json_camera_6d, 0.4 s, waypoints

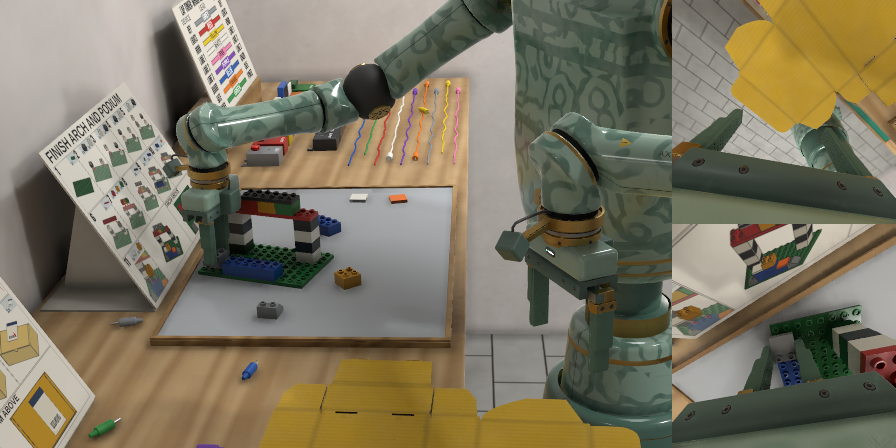R -197 47 1753, 4 93 37, 40 -36 84, 31. L 256 124 1172, 5 93 37, -35 -33 88, 110. Base. Camera 736, -6 -93 -37
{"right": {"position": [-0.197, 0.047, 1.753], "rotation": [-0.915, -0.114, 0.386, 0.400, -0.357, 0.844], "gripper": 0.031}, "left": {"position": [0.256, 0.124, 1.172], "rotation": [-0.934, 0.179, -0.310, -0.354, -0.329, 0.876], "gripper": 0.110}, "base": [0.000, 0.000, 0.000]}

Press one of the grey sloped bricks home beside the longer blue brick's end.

{"right": {"position": [-0.194, 0.050, 1.754], "rotation": [-0.911, -0.095, 0.402, 0.407, -0.371, 0.835], "gripper": 0.000}, "left": {"position": [0.256, 0.124, 1.172], "rotation": [-0.934, 0.179, -0.310, -0.354, -0.329, 0.876], "gripper": 0.110}, "base": [0.000, 0.000, 0.000]}
